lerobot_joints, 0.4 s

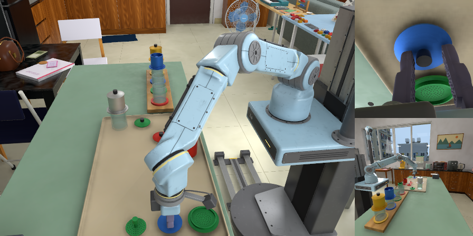R joints -34 62 16 62 -36 68 34, 557 442 851, 0 -1 -100, -2 -100 1, 28. Torso joints 519. Base. Camera 587 881 1428, -9 -84 -54, -99 11 0
{"j1.pos": -34.3, "j2.pos": 62.5, "j3.pos": 16.3, "j4.pos": 62.1, "j5.pos": -36.3, "j6.pos": 68.0, "j7.pos": 34.0, "grip.pos": 40, "t1.pos": 519.3, "forward.pos": 0.0, "left.pos": 0.0, "turn_left.pos": 0.0}

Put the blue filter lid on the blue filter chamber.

{"j1.pos": -34.3, "j2.pos": 62.4, "j3.pos": 16.3, "j4.pos": 62.1, "j5.pos": -36.3, "j6.pos": 68.0, "j7.pos": 34.0, "grip.pos": 1, "t1.pos": 519.3, "forward.pos": 0.0, "left.pos": 0.0, "turn_left.pos": 0.0}
